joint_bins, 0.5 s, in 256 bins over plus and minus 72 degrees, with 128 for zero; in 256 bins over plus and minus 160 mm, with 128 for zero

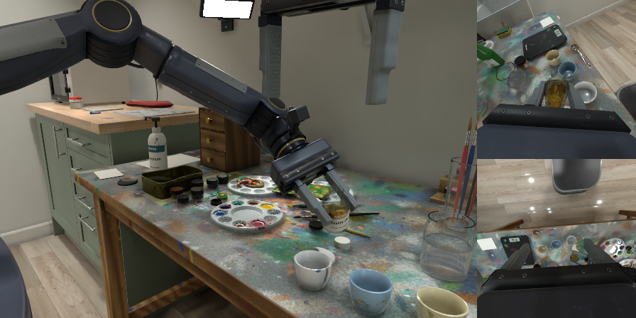R joints -14 12 -5 97 -19 76 15, 421 -224 312, 0 0 -100, 0 100 0, 110. L joints -11 76 10 53 31 53 55, 597 -153 110, -8 -80 -59, -88 33 -33, 43. Torso joints 506. Camera 139 -419 327, 65 72 -25, 74 -67 -1

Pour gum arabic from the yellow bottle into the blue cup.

128 128 128 128 128 128 128 255 113 126 121 137 119 100 121 77 128
